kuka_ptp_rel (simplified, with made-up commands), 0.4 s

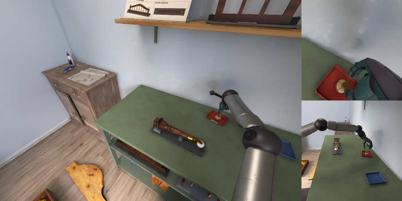R joints 3 69 29 34 -47 49 35, 838 58 84, -1 0 -100, 98 -21 -1, 32, tips 15 23 124, 24 70 125, 6 71 125, -10 40 66, -21 39 59. Torso joints 658. Base. Camera 20 196 705, 68 38 -63, 49 -87 0

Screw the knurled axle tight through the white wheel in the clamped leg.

PTP_REL {A1 -0.23, A2 1.04, A3 -0.29, A4 -0.81, A5 0.09, A6 -0.48, A7 -0.30}
GRIP(31.9)
